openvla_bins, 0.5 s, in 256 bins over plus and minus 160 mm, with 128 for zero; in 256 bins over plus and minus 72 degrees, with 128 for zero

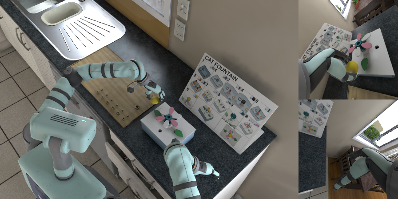R 182 269 1026, 0 59 80, 100 3 -2, 81, tips 13 -10 103, 18 89 104, 3 90 105. L 25 -2 1370, 0 59 80, -98 -15 11, 35, tips 13 -16 104, 20 -64 105, 5 -64 105. Base. Camera 1269, 0 -59 -80

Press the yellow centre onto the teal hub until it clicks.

128 129 128 128 128 128 255 128 128 128 128 128 128 128 128 128 171 165 83 128 123 122 66 128 128 128 128 128 128 128 128 128 128 128 128
